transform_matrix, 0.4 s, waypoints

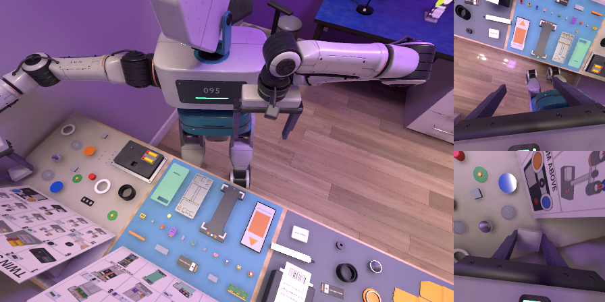R 290 -732 38, 1 0 -100, 66 -75 0, 61. L 269 143 298, 0 0 -100, 0 -100 0, 128. Base. Camera 628 43 826, -50 1 -87, -1 100 2
right matrix: 0.754 0.657 0.006 0.290 0.657 -0.754 0.002 -0.732 0.006 0.003 -1.000 0.038; gripper: 0.061
left matrix: 1.000 0.000 -0.001 0.269 0.000 -1.000 -0.001 0.143 -0.001 0.001 -1.000 0.298; gripper: 0.128
base: 0.000 0.000 0.000

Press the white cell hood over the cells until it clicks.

right matrix: 0.754 0.657 0.003 0.296 0.657 -0.754 0.002 -0.662 0.004 0.001 -1.000 0.094; gripper: 0.049
left matrix: 1.000 0.000 -0.001 0.268 0.000 -1.000 -0.001 0.143 -0.001 0.001 -1.000 0.298
